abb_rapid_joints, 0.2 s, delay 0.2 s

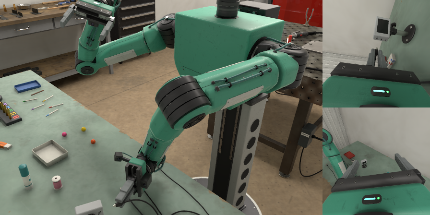R joints 60 39 -14 137 -115 90 14, 503 -174 500, 76 56 -33, 64 -71 28, 110. L joints 94 -2 -147 105 -150 115 66, 598 125 104, 89 46 -1, -1 0 -100, 10. Torso joints 664. Camera 864 612 724, -56 -66 -51, -77 64 0
T_ROB_R: MoveAbsJ [60.5,39.4,-13.6,137.3,-115.0,90.0,14.1], vmax, fine, tool0;
T_ROB_R: g_MoveTo 110.0;
T_ROB_L: MoveAbsJ [94.1,-1.8,-146.8,104.8,-150.4,115.1,66.2], vmax, fine, tool0;
T_ROB_L: g_MoveTo 9.9;
Set_torso [664.4];

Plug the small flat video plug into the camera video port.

T_ROB_L: MoveAbsJ [93.9,-2.8,-146.8,102.3,-150.7,114.7,65.6], vmax, fine, tool0;
T_ROB_L: g_MoveTo 0.1;
